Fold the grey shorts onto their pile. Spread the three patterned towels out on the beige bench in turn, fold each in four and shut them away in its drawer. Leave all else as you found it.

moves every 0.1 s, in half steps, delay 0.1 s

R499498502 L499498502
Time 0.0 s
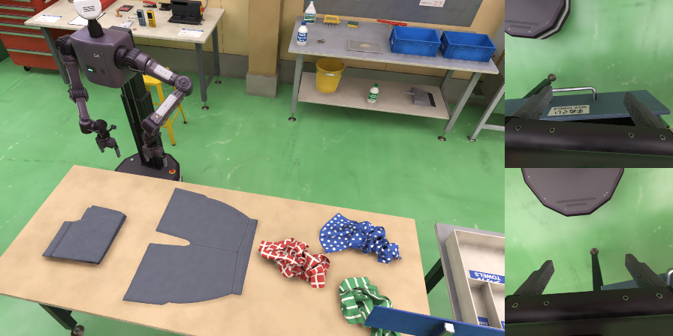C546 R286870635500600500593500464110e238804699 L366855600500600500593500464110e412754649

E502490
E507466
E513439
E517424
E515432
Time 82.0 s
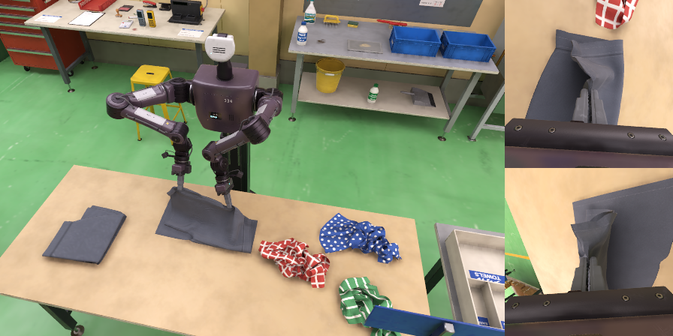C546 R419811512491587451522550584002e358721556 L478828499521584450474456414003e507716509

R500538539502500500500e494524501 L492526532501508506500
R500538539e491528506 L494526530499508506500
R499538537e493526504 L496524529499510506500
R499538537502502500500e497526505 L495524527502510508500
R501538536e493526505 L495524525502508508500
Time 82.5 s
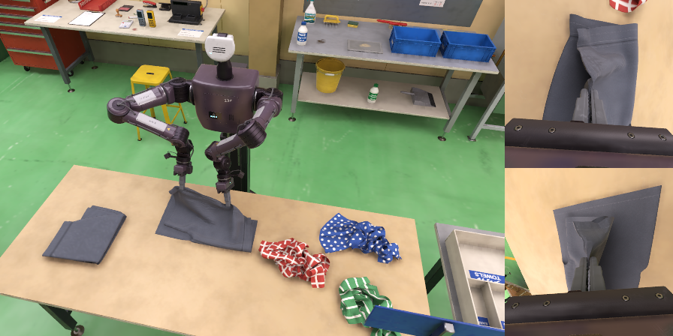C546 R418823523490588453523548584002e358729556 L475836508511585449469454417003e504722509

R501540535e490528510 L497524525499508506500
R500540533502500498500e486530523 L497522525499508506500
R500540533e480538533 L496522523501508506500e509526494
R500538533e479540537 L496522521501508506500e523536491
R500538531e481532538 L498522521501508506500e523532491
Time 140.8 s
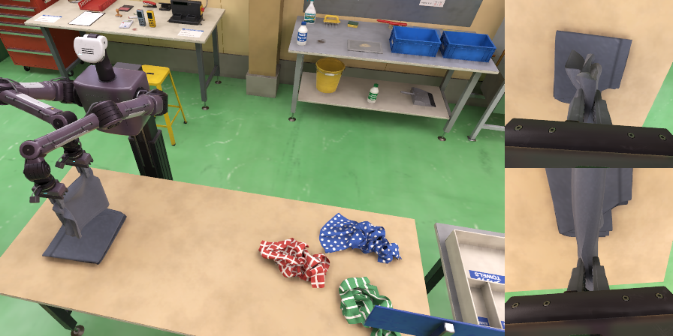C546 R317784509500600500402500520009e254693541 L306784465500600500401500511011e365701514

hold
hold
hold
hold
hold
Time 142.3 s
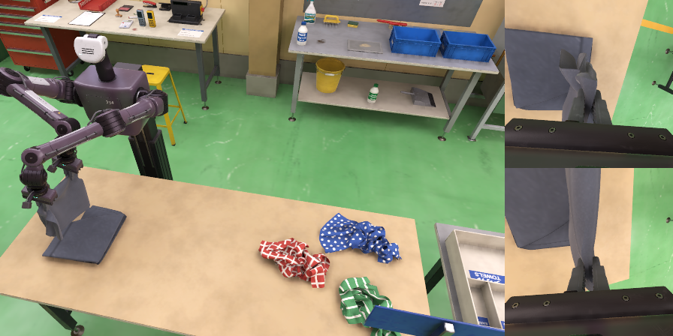C546 R298787508471596506407471521009e264684543 L287787464471596506405471512011e367708510

R447502499503500526500e546492495 L449502498503502526500
R451502502505502524500e539502490 L451500502505502525500
R470500502503502516500 L472500502503500516500
hold
hold
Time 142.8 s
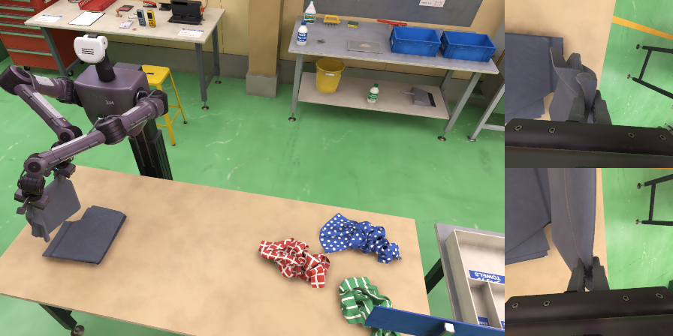C546 R286787507454588510414453521009e274681542 L275788463454588509412454512011e367715508

L503496505
hold
hold
hold
hold
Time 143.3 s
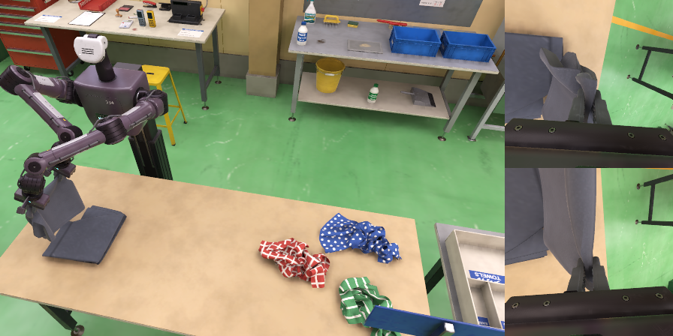C546 R286787507454588509414453521009e274681542 L275788463454589509412454512011e367715508

hold
hold
hold
hold
hold
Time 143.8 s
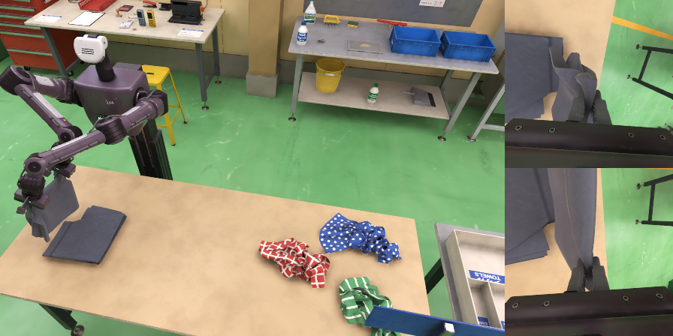C546 R286787507454588509414453521009e274681542 L275788464454589509412454512011e367715508

hold
hold
hold
hold
hold
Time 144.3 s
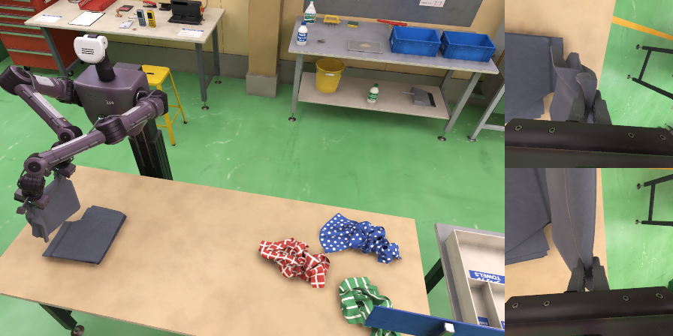C546 R286787507454588509414453521009e274681542 L275788463454589509412454512011e367715508

hold
hold
hold
hold
hold
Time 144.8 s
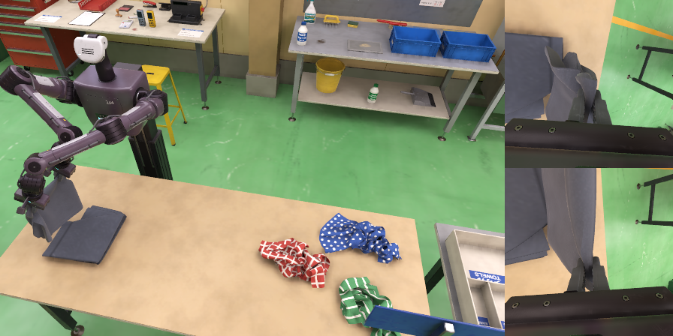C546 R286787507454588509414453521009e274681542 L276788463454589509412454512011e367715508

hold
hold
hold
hold
hold
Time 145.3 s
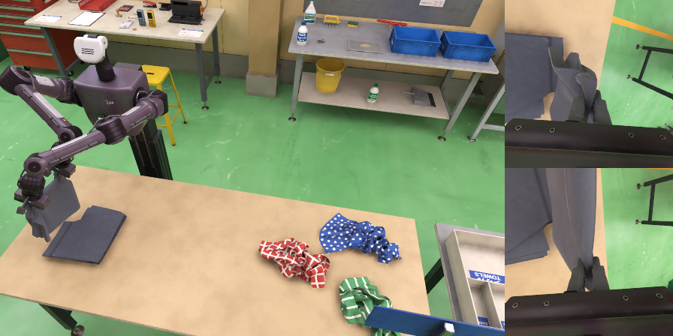C546 R286787507454588509414453521009e274681542 L275788463454589509412454512011e367715508

hold
hold
hold
hold
hold
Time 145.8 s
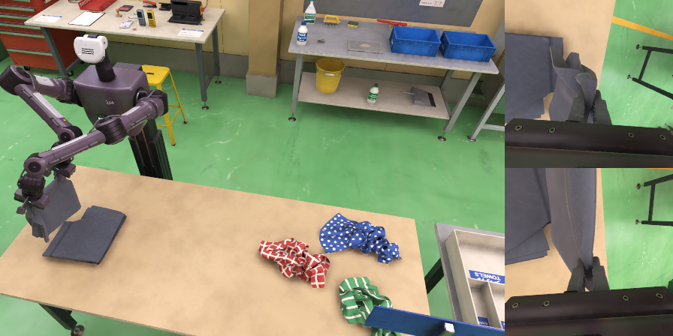C546 R286787507454588509414453521009e274681542 L275788463454589509412454512011e367715508

hold
hold
hold
hold
hold
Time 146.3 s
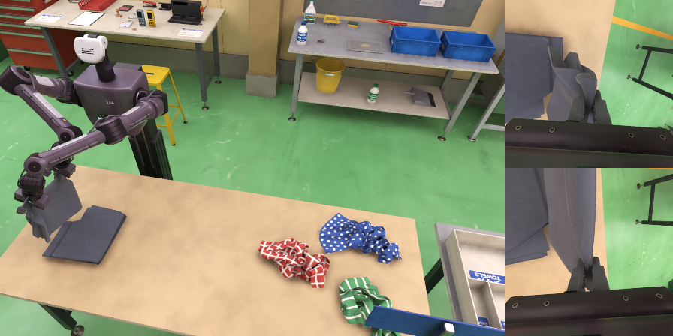C546 R286787507454588509414453521009e274681542 L275788463454589509412454512011e367715508

hold
hold
hold
hold
hold
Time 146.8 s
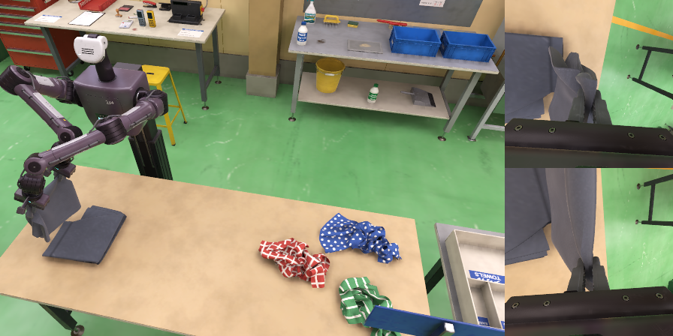C546 R286787507454588509414453521009e274681542 L275788463454589509412454512011e367715508

hold
hold
R501500504 L503500504
R502514502 L504514501500502502500
R504530499500498500500 L506528501
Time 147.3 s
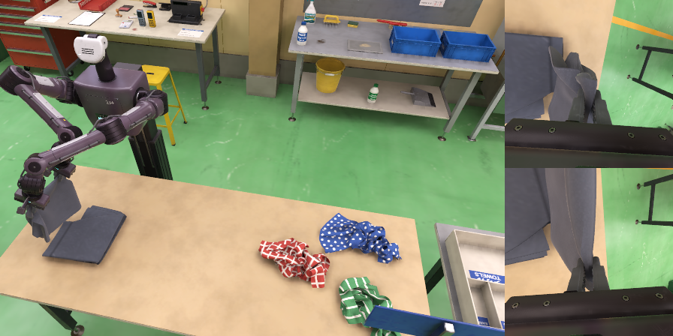C546 R286788507454588509414453521009e274681542 L275788463454589509412454512011e367715508

R508536498502498500500 L510534498498502502500
R512534498502498500500 L516534497498502500500
R518532498 L522532498
R526532499500498498500 L528530498500500498500
R534530497497500495500 L536530497499500496500
